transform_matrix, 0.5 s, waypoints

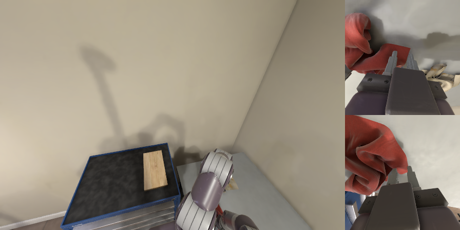R 286 199 833, 0 0 -100, 49 -87 0, 27. L 291 386 837, 0 0 -100, 48 88 0, 30. Base. Head 77 34. Camera -38 90 1821, 18 80 -57, 98 -22 0
right matrix: 0.870 0.494 -0.002 0.286 0.494 -0.870 -0.003 0.199 -0.004 0.002 -1.000 0.833; gripper: 0.027
left matrix: -0.875 0.484 0.004 0.291 0.484 0.875 0.002 0.386 -0.003 0.004 -1.000 0.837; gripper: 0.030
base: 0.000 0.000 0.000
head: 1.348 0.601

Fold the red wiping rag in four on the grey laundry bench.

right matrix: 0.871 0.491 0.001 0.285 0.491 -0.871 0.001 0.199 0.001 0.000 -1.000 0.812
left matrix: -0.875 0.484 0.007 0.291 0.484 0.875 0.010 0.386 -0.001 0.012 -1.000 0.811; gripper: 0.027
